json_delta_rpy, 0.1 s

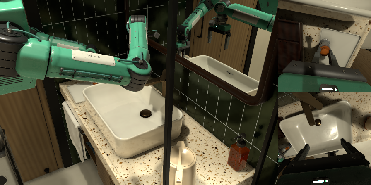R 606 44 1179, 0 0 -100, 0 -100 0, 110. L 473 478 907, 0 0 -100, -100 -7 0, 27. Base. Camera 138 -1040 1746, 33 78 -52, 91 -41 -3

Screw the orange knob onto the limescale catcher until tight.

{"left": {"rotation": {"roll": -0.1, "pitch": 0.3, "yaw": -8.0}, "grip": 0.17}}
